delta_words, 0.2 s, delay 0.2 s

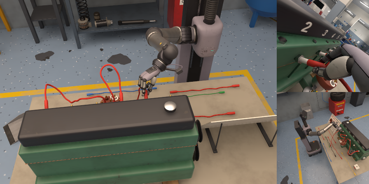R 2 772 733, -19 92 -35, -82 -35 -45, 0, tips 15 30 105, 15 53 108, 5 28 61, -7 26 81. Base. Camera 1102, -3 72 69, 100 4 0

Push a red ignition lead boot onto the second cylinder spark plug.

R left 1 down 3 near 1 tipaway 1 open 1t502511497i501494499m500501504r500499499 B500500500
